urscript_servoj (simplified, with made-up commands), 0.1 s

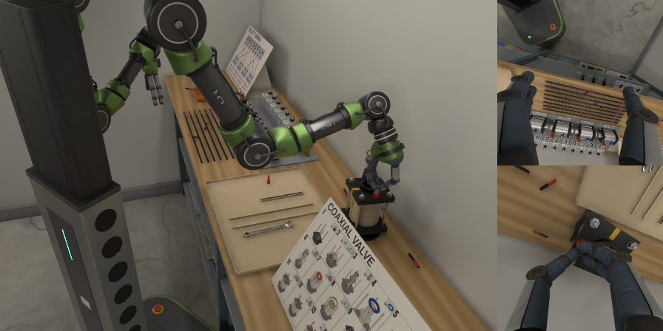R joints 36 21 87 -34 -88 -122, 484 -581 1070, 0 1 -100, 15 99 2, 0, tips 0 -9 145, 12 7 146, -12 10 146. L joints 7 -6 130 -34 -99 -135, 413 321 1122, 0 0 -100, 42 91 0, 126, tips 0 75 145, 12 -74 147, -12 -74 147. Torso joints 817. Base. Camera -518 -900 1780, 65 52 -55, 63 -78 1
right: servoj([0.6199, 0.3674, 1.5203, -0.5960, -1.5408, -2.1268])
right: rq_move(255)
right: set_thumb([0.000, -0.009, 0.145])
right: set_index([0.012, 0.007, 0.146])
right: set_middle([-0.012, 0.010, 0.146])
left: servoj([0.1167, -0.0970, 2.2740, -0.5862, -1.7287, -2.3525])
left: rq_move(0)
left: set_thumb([0.000, 0.075, 0.145])
left: set_index([0.012, -0.074, 0.147])
left: set_middle([-0.012, -0.074, 0.147])
set_torso([0.817])
set_base([0.000, 0.000, 0.0000])

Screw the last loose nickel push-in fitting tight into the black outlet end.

right: servoj([0.5983, 0.4505, 1.3989, -0.7230, -1.8072, -1.7249])
right: set_thumb([0.000, -0.009, 0.146])
right: set_index([0.012, 0.010, 0.147])
right: set_middle([-0.012, 0.005, 0.146])
left: servoj([0.1152, -0.0957, 2.2748, -0.5874, -1.7311, -2.3529])
set_base([0.000, 0.000, 0.0001])
